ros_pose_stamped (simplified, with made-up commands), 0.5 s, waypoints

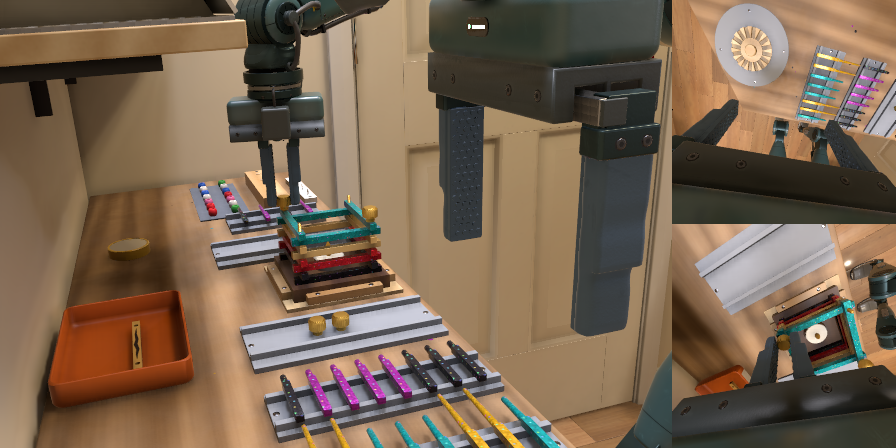R 550 -305 100, 0 0 -100, -97 23 0, 17. L 532 207 202, 0 0 -100, 0 -100 0, 110. Base. Camera 695 470 322, -25 -91 -32, -96 28 -6
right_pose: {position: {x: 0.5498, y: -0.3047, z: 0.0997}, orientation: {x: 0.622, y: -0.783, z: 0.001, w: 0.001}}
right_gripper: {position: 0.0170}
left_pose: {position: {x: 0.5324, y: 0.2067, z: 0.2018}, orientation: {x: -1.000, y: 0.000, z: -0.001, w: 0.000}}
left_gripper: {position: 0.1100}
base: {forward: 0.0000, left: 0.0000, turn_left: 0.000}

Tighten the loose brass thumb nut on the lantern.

right_pose: {position: {x: 0.5498, y: -0.3045, z: 0.0995}, orientation: {x: 0.810, y: -0.586, z: 0.001, w: 0.001}}
right_gripper: {position: 0.0320}
left_pose: {position: {x: 0.5325, y: 0.2068, z: 0.2014}, orientation: {x: -1.000, y: -0.001, z: -0.001, w: 0.000}}
